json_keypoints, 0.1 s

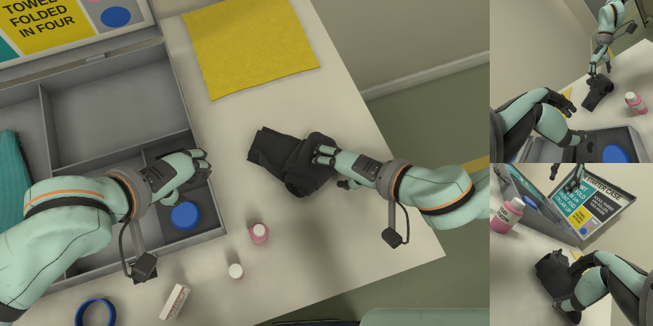R 500 12 47, 23 26 -94, 63 70 35, 48, tips 13 9 105, 18 69 105, 3 70 105. L 454 240 163, 11 -10 -99, -73 67 -15, 35, tips 12 -15 104, 18 -63 106, 3 -63 105. Base. Camera 283 148 666, 37 2 -93, -6 -100 -5
{"right": {"points": [472.5, -19.5, 159.1, 478.7, -12.2, 34.8, 521.4, 35.2, 58.2], "thumb": [12.6, 9.3, 104.9], "index": [17.8, 69.4, 105.4], "middle": [3.1, 70.2, 105.0]}, "left": {"points": [441.2, 252.3, 281.7, 434.1, 258.9, 159.0, 474.0, 221.9, 167.0], "thumb": [12.4, -15.5, 104.3], "index": [17.9, -63.2, 105.5], "middle": [3.5, -63.0, 105.1]}, "base": [0.0, 0.0, 0.000]}

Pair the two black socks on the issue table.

{"right": {"points": [478.4, -12.8, 142.1, 480.1, -10.3, 17.9, 521.5, 35.6, 36.2], "thumb": [12.6, 12.9, 104.4], "index": [17.8, 66.6, 105.4], "middle": [3.1, 68.2, 105.0]}, "left": {"points": [441.4, 252.6, 281.6, 434.3, 259.1, 158.9, 474.3, 222.2, 166.9]}, "base": [-0.1, 0.1, 0.000]}
